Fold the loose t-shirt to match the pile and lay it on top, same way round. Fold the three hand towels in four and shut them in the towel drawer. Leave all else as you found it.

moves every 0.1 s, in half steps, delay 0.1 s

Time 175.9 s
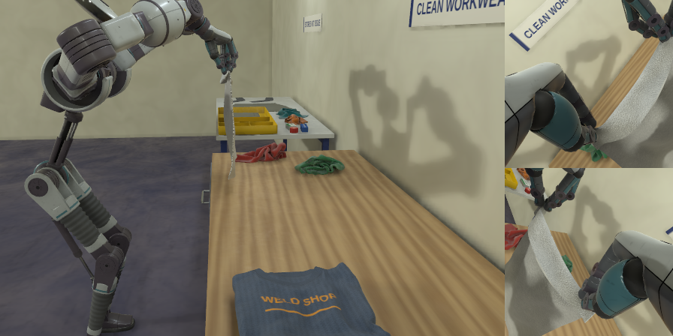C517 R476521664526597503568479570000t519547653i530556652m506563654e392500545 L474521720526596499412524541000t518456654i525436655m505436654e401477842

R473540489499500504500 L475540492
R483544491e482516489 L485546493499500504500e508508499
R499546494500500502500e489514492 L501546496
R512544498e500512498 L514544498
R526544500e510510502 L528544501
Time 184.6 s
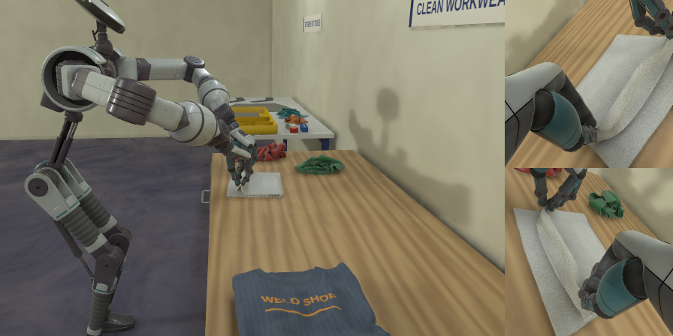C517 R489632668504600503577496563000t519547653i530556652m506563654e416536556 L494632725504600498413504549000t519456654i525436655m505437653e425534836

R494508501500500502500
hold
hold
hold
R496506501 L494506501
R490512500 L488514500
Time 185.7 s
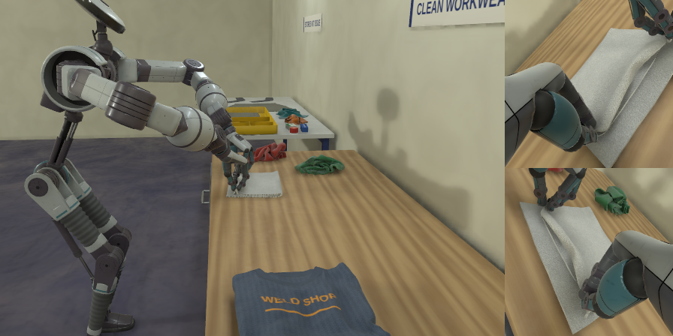C517 R485637668503600502577497563000t519547653i530555652m506563654e415539556 L490637725503600498413504549000t519456654i525436655m505437653e423538837

hold
hold
hold
R498502500t505524491i499492497m500496498 L498502500t505474491i503518493m501504498
R496502499t504506497i500508501m500508500 L496502499t504491496i503503498m501492500
R494502501t503488499i501523503m500520501 L494502501t503510499i504482500m501484500
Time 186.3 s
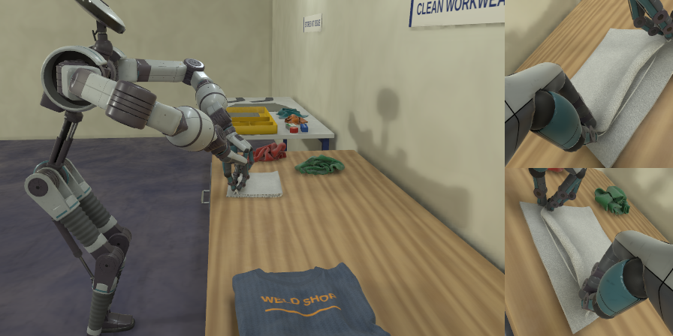C517 R485637668503600502577496563000t519547653i529557653m506563654e416538556 L489637725503600498413504549000t519456654i526436655m505436653e424537837

R492500501t503480501i501530501m500525502 L494500501t502517499i502479500m500480501
R492500501t501479502m500518501 L492500501t501521500i503476499m500485501
R494500501t500488501m500509500 L494500499t500511500i501487499m500488501
R494500501 L494500499i501495500
L496500499m500497500
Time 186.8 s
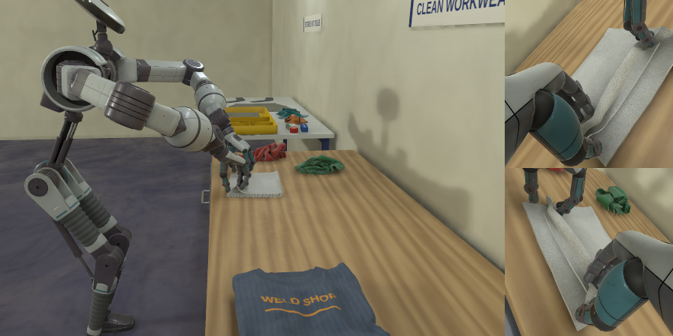C517 R483637668503600502577496563041t521527654i530589655m506589655e415539555 L488637725503600498413504549042t521474653i530410654m506412654e423538837

R498500500
hold
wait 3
R500488500 L500486500
R500474500 L500470502
R500460500 L499452504e494466509
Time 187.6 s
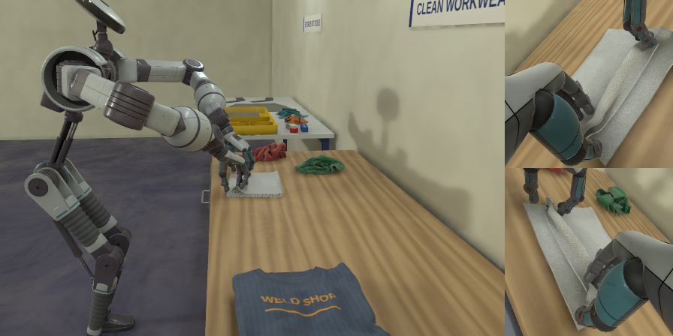C517 R483636668503600502577497563043t521526654i530589655m506590655e414539555 L487635725503600498413504549043t522474653i530410655m506411654e423538838

R498452498 L498446510e492458511
R499446496 L503442521
R501444494e489466490 L503442529
R501446492e488468490 L502446535
R500446490e486468489 L503448541
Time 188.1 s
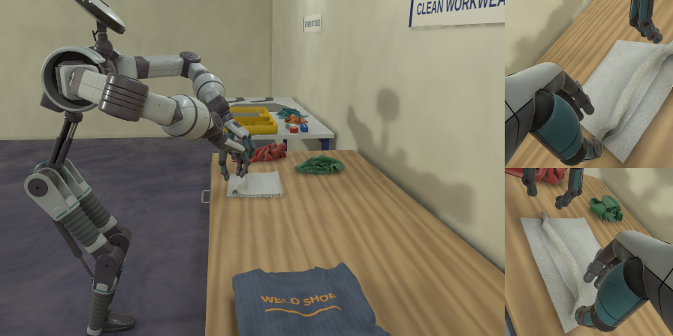C517 R483623667503600503577496563043t521526654i530589655m506590655e412533553 L487621729504600498413504549043t522474653i530410655m506411654e419528842

R498448489 L503450543
R500446488 L503450543
R500446488 L503450541
R500448488 L504454539e468466521
R499460492 L502462535
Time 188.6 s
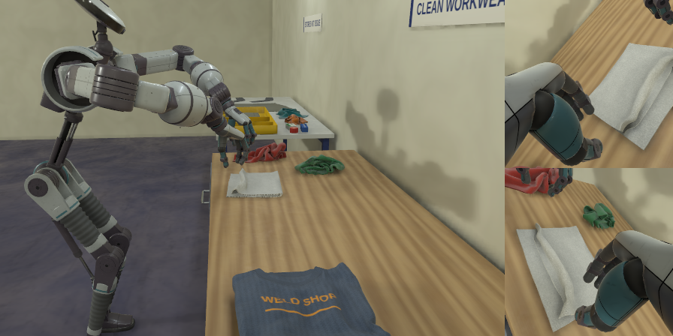C517 R482609664503600503577496563043t521526654i530589655m506590655e407526549 L488608740504600498413504549043t522474653i530410655m506411654e410520849

R501468494 L504470525
R501486496 L502488514
hold
L502500500
hold
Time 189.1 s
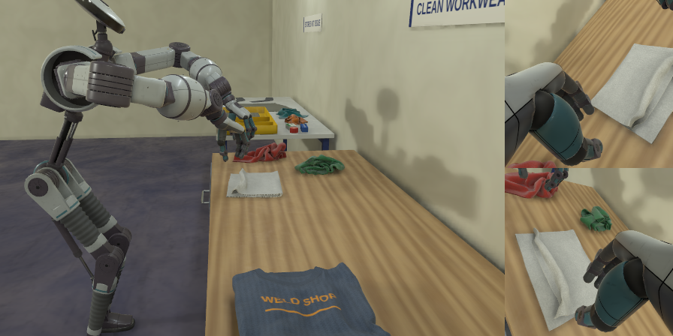C517 R482603663503600503577496563043t521526654i530589655m506590655e405524548 L489603745503600498413504549043t522474653i530410655m506411654e405516852

R500502500 L500500498
R503508505500504500500 L500508490500498500500
R508518512500508500500 L504518478500496500500
R513530518500512500500 L506530466500494500500
R516538523500516500500 L509538457500494500500
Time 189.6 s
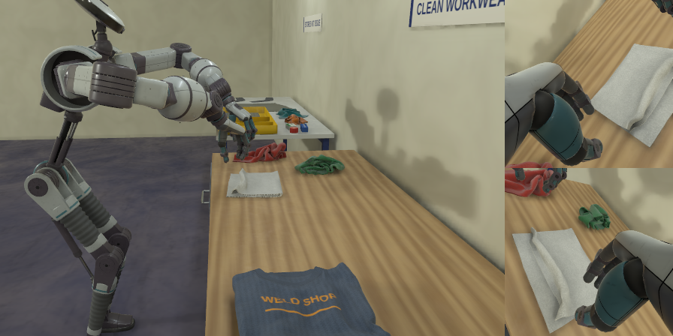C517 R483606665503600502580497560043t521526654i530589655m506590655e407524549 L489606742503600498412504547043t522474653i530410655m506411654e407517851

R518542527500518498500 L508542451500492500500e546522465
R518542527500518498500e540520529 L506544450500492500500e547524461
R516542527500518500500 L506544450500492500500e545530461
R518540527500518498500 L508542451500492498500e543534461
R518544527500518498500 L506544450500492498500e541536460
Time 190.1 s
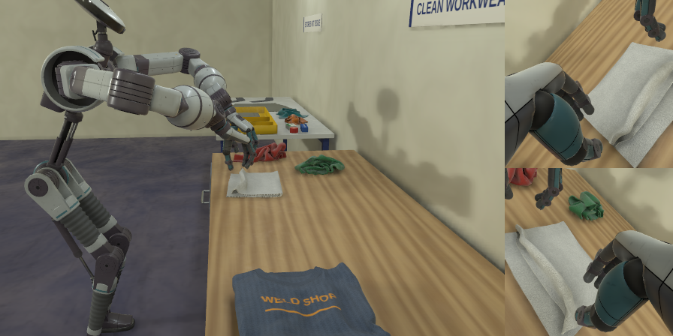C517 R488616671503600502588497547043t521526654i530589655m506590655e416529556 L491616730503600499409503541043t522474653i530411655m506411654e419523842

R518544527498518498500 L506542450500492498500e539536460
R518540527498518500500 L508540453500492498500e537534458
R516542525500518500500 L508542455500492500500
R514530523500516498500 L507532461500494500500
R508526515500512498500 L503526472500496500500
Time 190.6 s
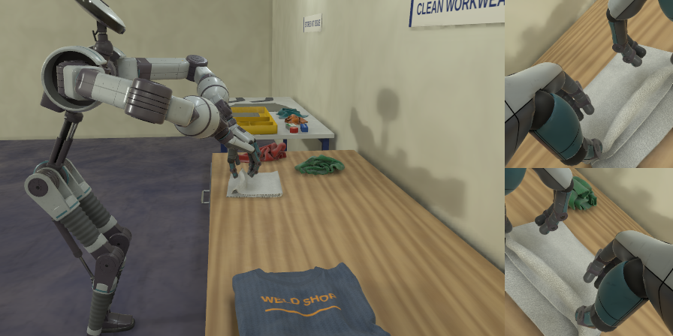C517 R493627678503600502595497532043t521526654i530589655m506590655e426537565 L493627717503600499406503535043t522474653i530411655m506411654e429532831

R505512509 L501512484
hold
hold
hold
R502510500 L502508500
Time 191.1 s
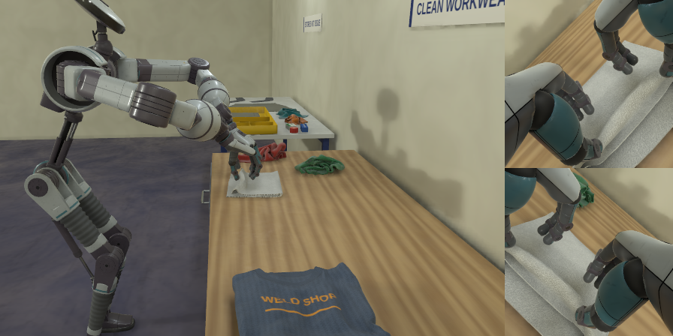C517 R494629680504600501596496528043t521526654i530589655m506590655e428540567 L493630714503600499406503534043t522474653i530411655m506411654e432535827

R504520501 L504518499
R508526503 L507526497
R510528504e508508512 L507528497e505514493
R508528501 L504530499e503514494
R504528501 L502528498e503516492
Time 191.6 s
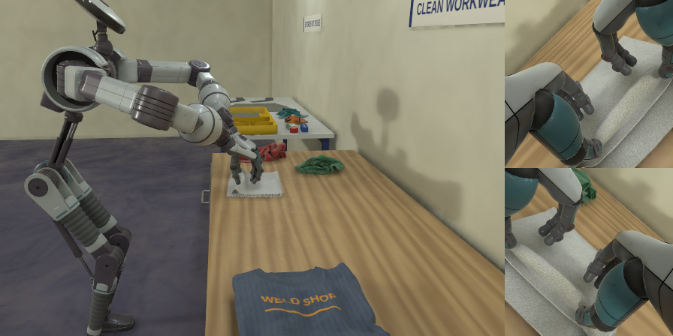C517 R495635680504600501596496528043t521526654i530589655m506590655e429543569 L494635714503600499406503533043t522474653i530411655m506411654e432538826

R502526500 L502526498e503518494
R500522500 L500522498e501516496
R500514500 L500516500t500499501e500510498
hold
hold
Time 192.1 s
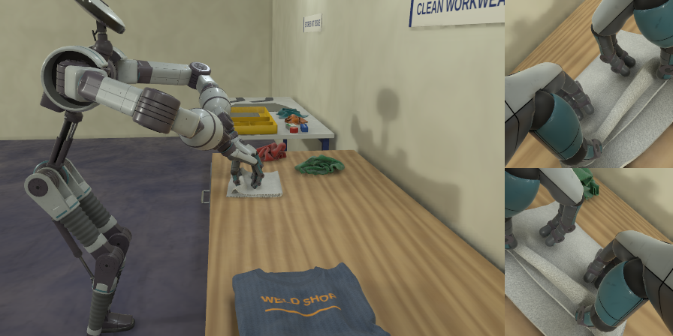C517 R496640680504600501596496528043t521526654i530589655m506590655e430545570 L495639714503600499406503534043t521474653i530411655m506411654e433541824

hold
R500504500
Rt500500499 L500506502t501501500i500499500m500498500
R498502500t500496499i499505500m500504500 L498504502t501505500i500495500m500495500
R496502499t500491499i499509499m500509499 L496502501t501510500i500490500m500492501
R494502499t500486499i499513499m501513499 L494502501t501515500i500489500m500490501
R494502501t501482500i500516499m501516499 L492504501t501519499i500490500m500489500
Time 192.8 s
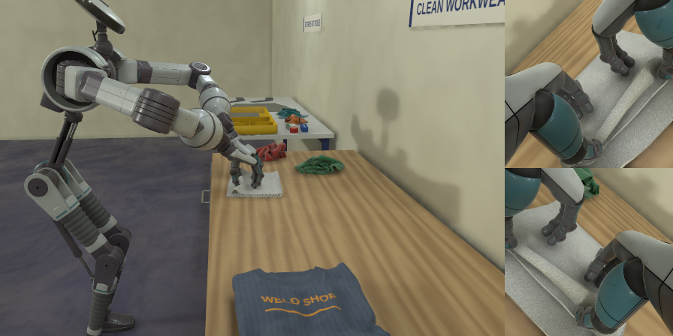C517 R495640680504600501596496528048t521524652i529593654m506593654e430545570 L494639714503600499406503534050t521476653i530406655m506406654e433541824

R494500501t501480500i500517500m501517500 L492504501t500521499i500490500m500489500
R494500501t501482500i501512500m500515500 L494500501t500516499i500492500m500489500
R494500499t500492500i501502501m500511500 L496498501t500503500i500494500m500491500
R494502499t500503501m499504500 L494500501t500495501m500493500
R494500499t500514501i500492501m499494501 L494500499t500495501i500501500m500499500
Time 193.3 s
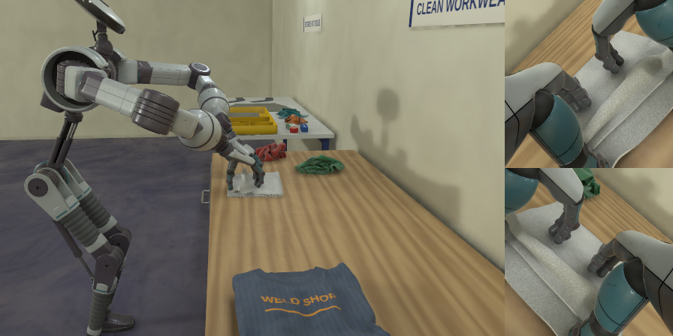C517 R494640680504600501596496528095t522499652i530614654m506616654e430546570 L493639714503600499406503533089t522500653i530391655m506390655e432542825

R494500501t500523500i500487500m500489500 L494500499t500491501i500506500m500505500
R494500501t501529499i499482500m500487500 L494500499t500486500i500510500m500508499
R492502501t501521498i500486499m500489499 L492502501t500483500i500512500m500509499
R492500501t500510499i500491499m500490500 L492500501t500504500i500495500m500498500
R494500501i500494499m500490500 L494500501i500491500
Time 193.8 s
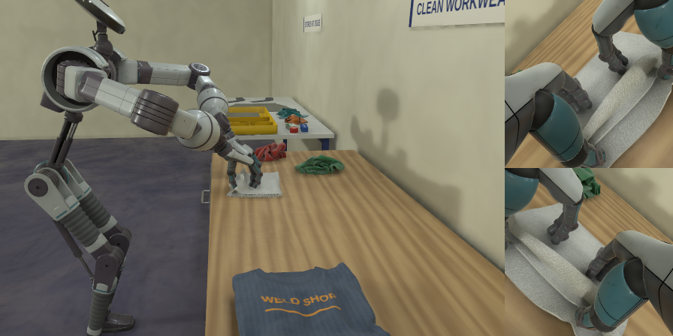C517 R492640680504600501596496528049t523530652i529595655m506604654e429546569 L491640714503600499406503534065t522483654i530400655m506395654e432542826

R496500499t499498501i500497500 Li500490499
R498502500i500498500m500495500 L500502500i500497499
Rt500498500m500497500 Li500499500
Rt500498500i500499500m500497500
hold
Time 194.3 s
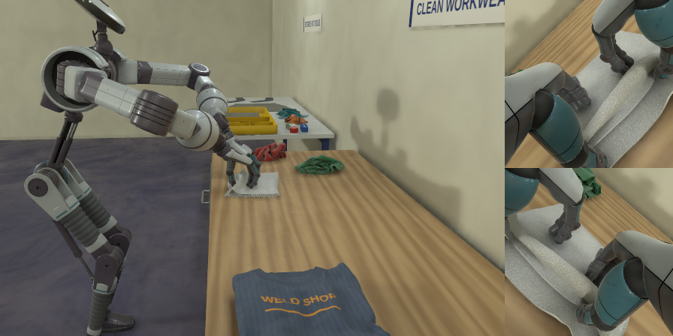C517 R491640680504600501596496528041t522530653i530589654m506593654e429546569 L490640714503600499406503534082t522493654i530390655m506391654e431543826

Rt500498500
hold
R500500500t500498501i500500501 L500498500
R500490500m500500501 L500488500
R500480500 L500474500e499480504
R500466500t500501500m500499500 L500458502e499470506
R500456498t500498500i500501500m500499500 L499448506e494466513
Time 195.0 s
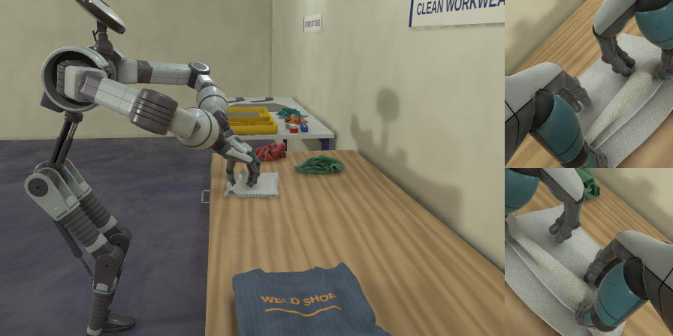C517 R491637680504600501596496528043t522527653i530589655m506592655e429545568 L490636714503600499406503534082t522493654i530390655m506391654e431541827

R501448496t500495500i500505500m500503500 L499446518e486464522
R501446492t500491500i500508500m500506500 L499446532e479458529
R502448488500498502500t500490500i500510500m500509500 L497452542500500500500e472462536
R501448484500496502500t500489500i500511500m500510500 L498454548e467466539
R501446482500494500500t500489500i500511500m500511500 L498458550e462470542
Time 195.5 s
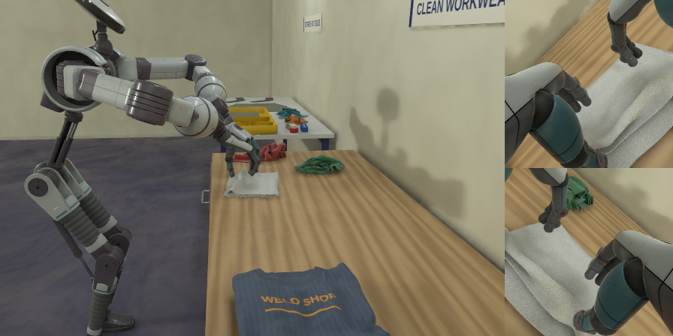C517 R491624678504600502596496529061t521517653i530599655m506599655e427538565 L490623721504600499406504533082t522493654i530390655m506391654e427532833

R501448480500494500500t500491500i500508500m500509500 L497462552e461470542
R503448480500494500500 L499460555e459470540
R504450478 L497462554e457472541
R502450478500496502500 L497462554e457474537
R504448478500494502500 L497462554e455476537
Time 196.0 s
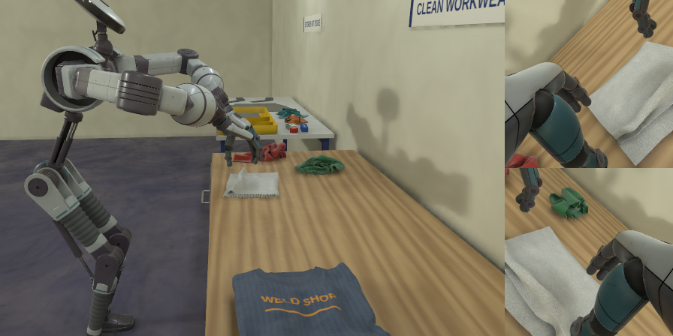C517 R492611673504600502594496534081t521507654i530608655m506609655e421531560 L489612735504600499406504534082t522493654i530390655m506391654e417524844

R503450480500494500500 L498464550e458478532
R503458482500496500500 L498468546e461480530
R503466484500496500500e484480487 L498474538
R500476488 L499482528
R501482494 L502486514
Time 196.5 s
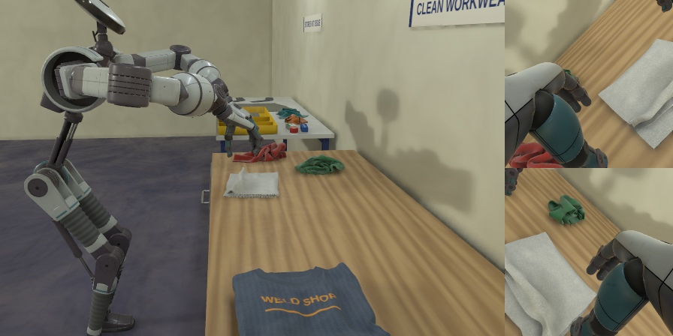C517 R492600668504600502592496538082t521507654i530609655m506609655e416525555 L488604747504600499406504534082t522493654i530390655m506391654e406519852

hold
hold
L502502500
hold
hold
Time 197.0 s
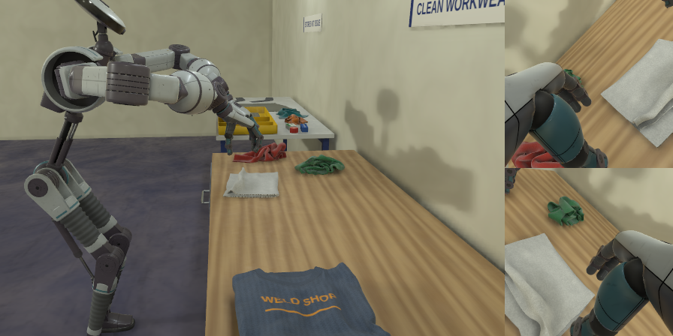C517 R492598668504600502592496538082t521507654i530609655m506609655e415524555 L489603748504600499406504534082t522493654i530390655m506391654e405518853

R504504501500494500500t500503500i500499500m500497500 L503502496500504500500t500499500i500503500m500504500
R508508499500490500500t500507500i500495500m500493500 L510506491500510500500t500495500i500507500m500507500
R514514498500486500500t500510500i500492500m500490500 L514510486500516500500t500492500i500509500m500510500
R517516497500482500500t500511500i500490500m500489500 L519512483500520500500t500490500i500510500m500510500
R519520497500478500500t500510500i500490500m500489500 L523514482500524500500t500491500i500511500m500511500
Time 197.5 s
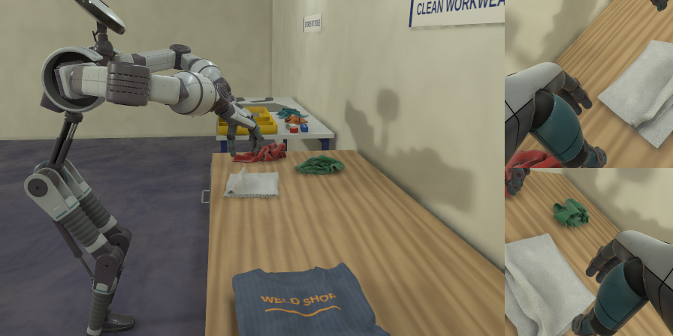C517 R494600668503600502589496545066t521515654i530602655m506601655e415524555 L491605746503600499409504541068t522487654i530398655m506399654e406519852

R523522498500476500500t500509500i500490500m500494500 L524516478498526500500t499491500i500511500m500505500e524492480
R525524498500472500500t500507500i500495500m500495500 L526520476498530500500t499491500i500505500m500505500
R525524498500472500500t500502500i500495500m500496500 L529520474500532500500t500502500i500501500m500501500
R525530498502472500500t500499500m500499500 L528524476500532502500t501496499i500505499m500505499
R527526498502472500500t500505499i500494499m500498499 L531518475500530500500t500499499i500502500m500501500
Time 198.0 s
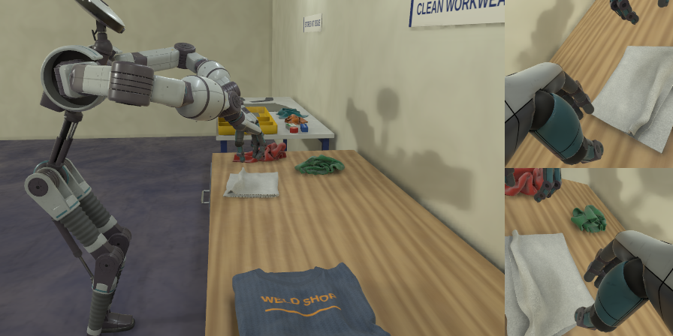C517 R500606667503600502576497565045t522525654i530591655m506590655e417524556 L497610740503600498423503563049t521478654i530409655m506408654e413517846

R527526496500470500500t500501500i500499500m500499500 L531516475498530500500t500497499
R525524498500470500500t500501500 L529518474498532500500t500489498i500506499m500503499
R524524500502472500500i500502500 L528520476500532500500t500499500i500499500m500501500
R525524498500472500500 L526520476500532500500t500499500i500501500m500501500e531532473
R523524498500470500500e519520517 L526518476500532500500t500504501i500496501m500499501e529540474
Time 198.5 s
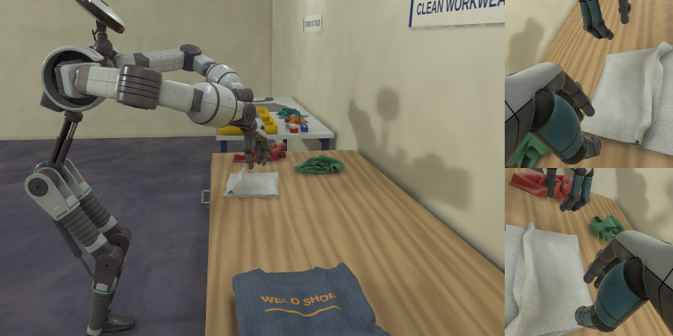C517 R506613667502600503557496582042t522526653i530589655m506589655e421527560 L505614733502600498443503582038t522471652i530413654m506411654e422519838

R522522500500470500500e521522520 L526518476498532500500e527548474
R522518500500472500500e519526519 L526516480498532500500
R520524499500472500500e519534519 L523520482500532500500
R522526500500470500500e522534524 L523520482500532500500
R527528498500470500500e526534529 L526520480500532500500
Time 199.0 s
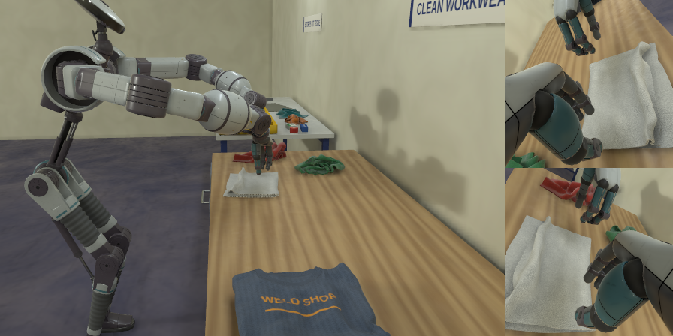C517 R512618667501600503533496594042t522526653i530589655m506589655e426534565 L511619728501600497469503595042t522473653i530411655m506411655e428531831

R530532501500470500500e529536535 L534526477500530500500
R532538501500472500500e534538542 L540536476500530500500
R532538503500472500500e531536544 L542538479500530500500
R528534503500474500500e530532541 L537536486500528500500
R522528504500478500500e526524539 L530528489500524500500
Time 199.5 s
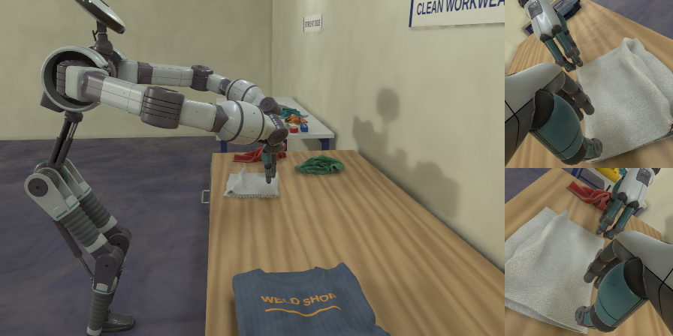C517 R520627667500600504507496600042t522526653i530589655m506589655e434543574 L520627722500600496496504600042t522473653i530411655m506411655e437543818

R516522503498480500500 L522526491500522500500
R513516504498484500500 L519516493500518498500
R508514501500488500500 L513516496502512500500
R506508501500494500500 L509510497502506500500
hold
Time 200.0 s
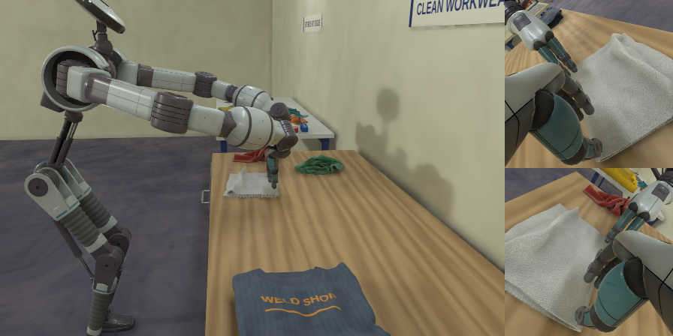C517 R523632668500600504492496600042t522526653i530589655m506589655e439548582 L526632721499600496512504599042t522473653i530411655m506411655e442550806

hold
hold
R500510502 L500508502
R500520502 L500520502
R500530500 L500530500
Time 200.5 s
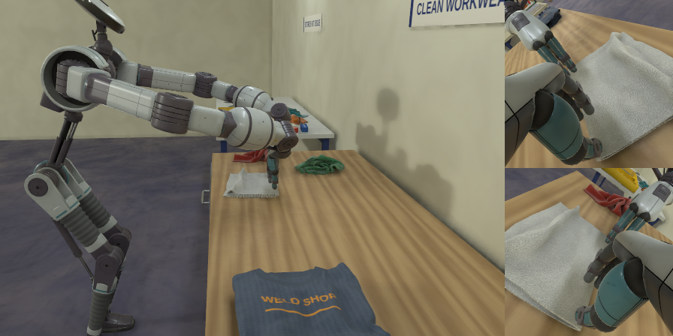C517 R523633668500600504492496600042t522526653i530589655m506589655e440549583 L526633721499600496513504599042t522473653i530411655m506411655e443551805

R502530500 L500532500
R500528502 L500530500
R500524502 L500524502
R500516500 L500514500
hold
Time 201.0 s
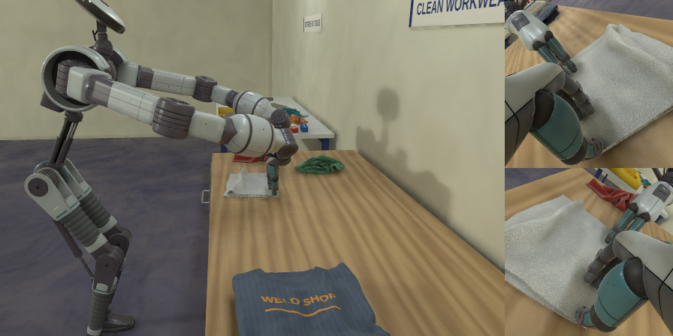C517 R523640668499600504492496600043t522526653i530589655m506589655e440553585 L526640721499600496513504599042t522473653i530411655m506411655e442555803

L500506500
Rt500501500
Rt500503500i500498500m500498500 Lt500498501i500503500m500502500
R500506502t500506500i500495500m500495500 L500506498t500495501i500506500m500505500
R499506506m500495500 L499504494t500495500i500506500m500505500
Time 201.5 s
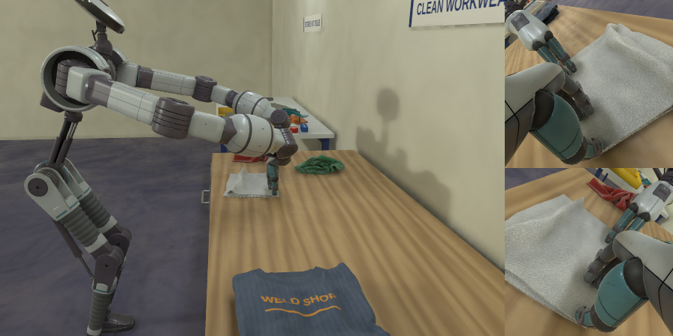C517 R523640668500600503492497600041t521527653i530589655m506588655e440553585 L526640721500600497513503599041t521473653i530412655m506412655e442556803

R501506508t500506500i500495500m500495500e504496503 L499504492t500493500i500507500m500505500e503496496
R501506508t500505500i500495500m500495500 L500506490t500493500i500507500m500505500e503496496
R499506508t500505500i500495500m500495500 L500504490i500507500m500505500
R499506508t500505500i500495500m500495500 L499506492t500494499i500507499m500505500
R501506508t501506500i500495500m500495500 L499506492t501493499i500508499m500505500
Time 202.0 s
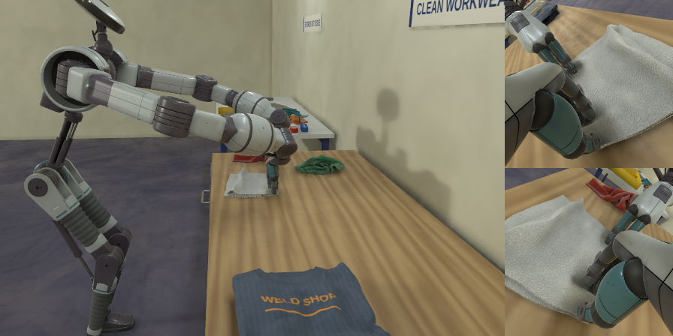C517 R523640670500600503493497600026t521533654i529580655m506580654e441552585 L525640719500600497513503599024t521466654i530422655m506420655e443555802

R501506508t501506500i500495500m500495500 L499506492m500505500
R499506508t500506500i500495500m500495500 L499504492t500495500i500506500m500505500
R498506510t500507499i500495500m500495500 L499504492t500495500i500506500m500505500
R498506510t500507499i500494500m500495500 L500504490t500495500i500506500m500505500
R498506510t500507499i500494500m500495500 L500506490t500493500i500507500m500506500
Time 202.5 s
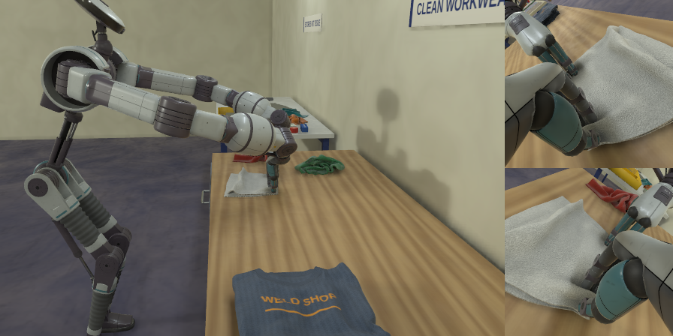C517 R523640672500600503493497600012t521540654i529572655m506572655e441553586 L525640717500600497513504599012t521461654i530430655m506428655e443555801

R500506510t500502500i500494500m500495500 L499506492t500497499i500507499m500506499
R500506510i500493499m500494499 L499506492i500507499m500506500
Ri500492499m500494499 Lm500506500
Ri500493499m500494500 Lt500496499m500506500
Ri500498499m500494499 Lt501489498i499504499m500502499
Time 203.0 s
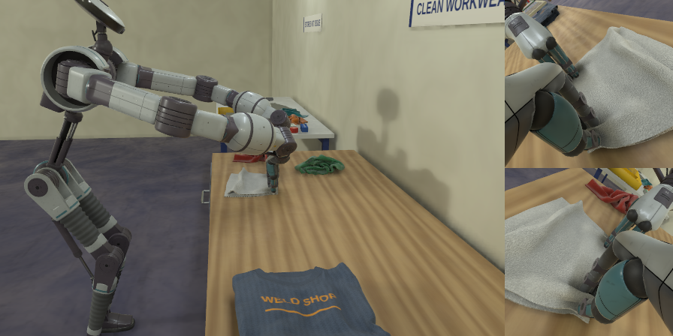C517 R523640674500600503493497600009t521536655i530566656m506566655e442553587 L525639715500600497513503599006t521463654i530437655m506436655e444555800

Rt501513497i500493497m500497498 Lt502479495i499511496m501504497
Rt502524494i500487495m500495497 Lt503470490i499517493m501507495
Rt503533489i499481492m501492495 Lt503468489i499518492m501509495
Rt504534488i498480492m501491495
R500506500
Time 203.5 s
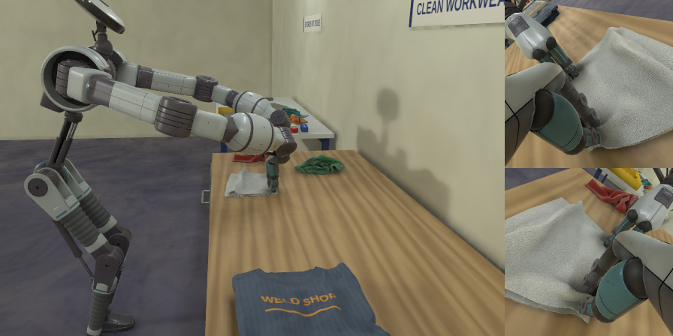C517 R523640674500600504492496600003t519539654i529562654m506564655e442553587 L525640715500600497513503599000t522459654i530439654m506438653e444555800

R498498500 L498498500
R498490500 L498488500t504470489
R494476499i503484493 L496476499
R490464500t506533488e496476487 L492466499e497474516
R488458500e494472485 L486458500
